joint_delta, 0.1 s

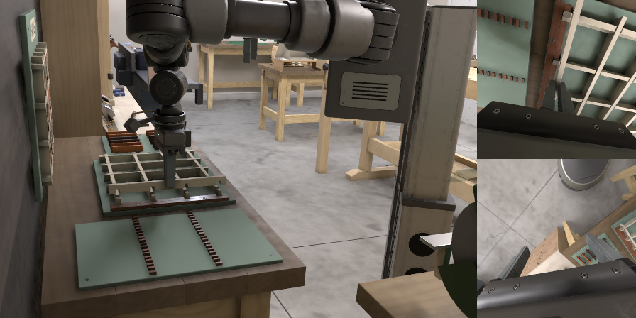R joints -24 136 26 128 -58 28 156, 400 -383 264, 0 0 -100, 0 100 0, 110. L joints 97 35 -113 117 -71 -3 21, 455 240 53, 0 0 -100, 51 -86 0, 7. Torso joints 793. Camera 101 1230 437, 19 -93 -30, -98 -21 4

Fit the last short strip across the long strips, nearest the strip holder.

R501499500500500500500500 L495497500495503496498493
